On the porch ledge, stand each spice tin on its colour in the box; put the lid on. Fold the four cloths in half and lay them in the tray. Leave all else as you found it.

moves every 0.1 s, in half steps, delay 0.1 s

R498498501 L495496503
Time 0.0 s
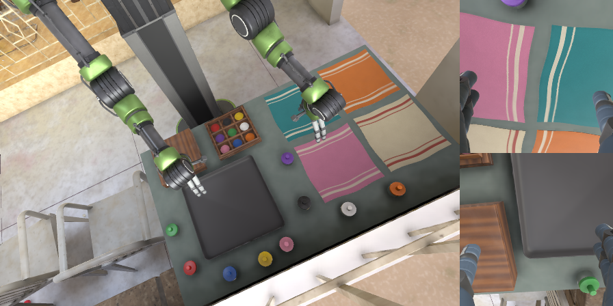C564 R419735330500600500541500409126t500425646i512574647m488574647e377650380 L532736377500600500459500591126t500575645i512426647m488426647e489639419

R496498501 L495496503500502500500
R494500498499498498500t500501500i500499500m500499500 L494496500498504499500t500499500i500501500m500501500
R491502495498496493500t500503501i500498501m500498501 L493498496496508501500t500497501i500503501m500503501
R488504492497492491500t500510503i500493502m500493502 L490500493494510500500t500490504i500508503m500508503
R484504489495490488500t500505502i500496501m500496501 L486500490491514502500t500495502i500504501m500504501
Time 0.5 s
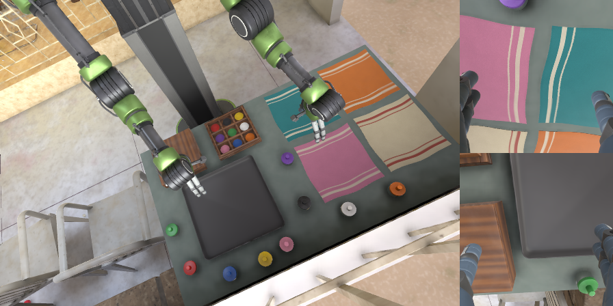C564 R418735329502600499542499409126t500427646i512572647m488572647e376650380 L532736376500600499462501592126t500573646i512428647m488428647e488640419

R481504486493488488500t500516504i500488503m500488503 L483502489489518501500t500485504i500512503m500512503
R476504482492486485500t500497499i500502499m500502499 L481502486489522503500t500502498i500497499m500497499
R472504481491484483500t500507501i500495501m500495501 L480502484487526502500t500493501i500505501m500505501
R468506482489480480500t500494496i500503497m500503497 L476500482485528502500t500506496i500497497m500497497
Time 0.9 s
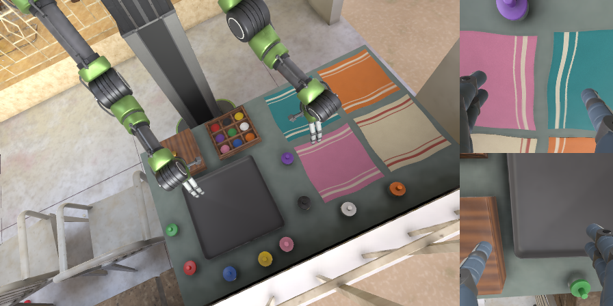C564 R416736327509600497547493412113t500435649i512566649m488566649e373653382 L530736374498600494471505596114t500565648i512434649m488434649e485643421

R466504481487478480500i500500498m500500498 L472500481485532502500t500502497
R460502482487476480500t500497497i500501498m500501498 L470498483485536502500t500503497i500499498m500499498
R457500485487472481500t500504501i500497501m500497501 L468498482483538501500t500498500i500501500m500501500
R453498484485470481500t500516503i500488502m500488502 L465496483483540501500t500486502i500511502m500511502
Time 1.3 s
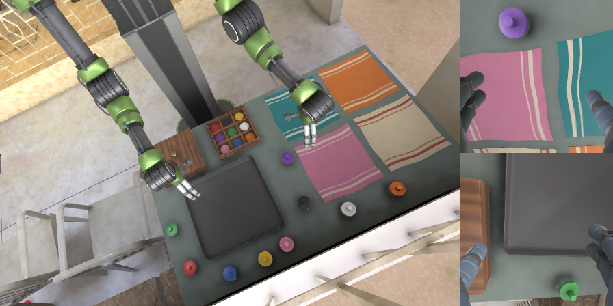C564 R411737324521598492556482419115t500433646i512565647m488565647e367657385 L526737370495599486488513598116t500566646i512434647m488434647e481648424

R450496487484470483500t500504501i500497501m500497501 L462494487483542501500t500495501i500503501m500503501
R447492490484470483500t500509501i500493501m500493501 L461492490485544502500t500489501i500509501m500509501
R445490496484468485500t500495497i500502498m500502498 L461490492485544502500t500503498i500499498m500499498
R444488500483468487500t500497498i500501498m500501498 L459488496487544500500t500503498i500500498m500500498
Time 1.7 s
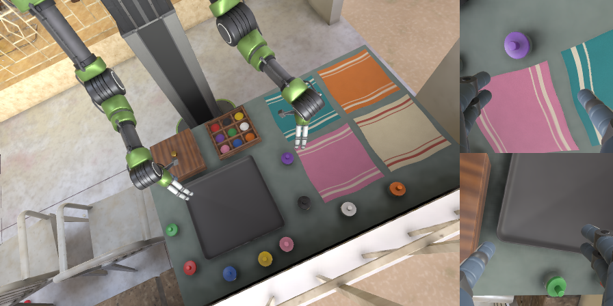C564 R403737321532594489566469431098t500444648i512558649m488558649e360661391 L520736368490597479510522597098t500556647i512442648m488442648e475654429

R443486504483468489500t500497499i500503499m500503499 L461486499488544498500t500500499i500499499m500499499
R442484506482468490500t500511501i500492501m500492501 L460484503488544498500t500487501i500508501m500508501
R439482509483466493500t500502500i500497500m500497500 L458484506490544499500t500495501i500504501m500504501
R438482513483466495500t500501499 L458482508490544497500t500489501i500511501m500511501
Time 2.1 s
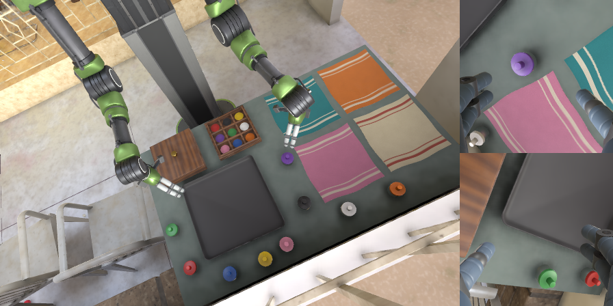C564 R395734321540591487575459448094t500445647i512556648m488556648e354665398 L514734367485596476533528590091t500552646i512444647m488444647e469659434

R434480518484466497500t500501499i500500499m500500499 L459480511490544497500t500500499i500500499m500500499
R434478520484466499500t500512500i500492500m500492500 L460478515491544495500t500493499i500504500m500504500
R432476524484466499500t500502500i500499500m500499500 L459476519493544496500t500505499i500497499m500497499
R433474528485466502500t500511500i500491500m500491500 L460474521495544494500i500500499m500500499
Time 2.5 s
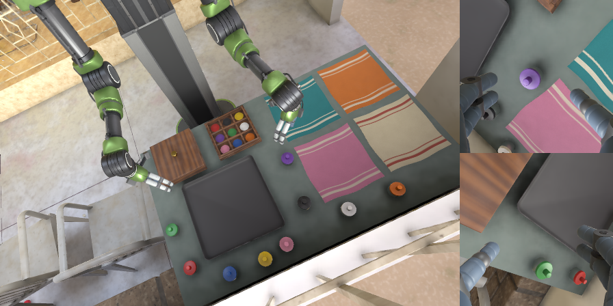C564 R385731324544589487582454466085t500450646i512552647m488552647e348668406 L508731369480595475554531578082t500547646i512448647m488448647e463663440

R432474532484466504500t500498499i500501499m500501499 L462472524495544494500t500504499i500499499m500499499
R431474534486466506500t500501499i500499499m500499499 L463472526495544494500t500498500
R429472535487466509500t500497500i500499500m500499500 L462470528496544493500t500488500i500506501m500506501
R428470539488466511500t500499500 L463470533496542493500t500497500i500503500m500503500
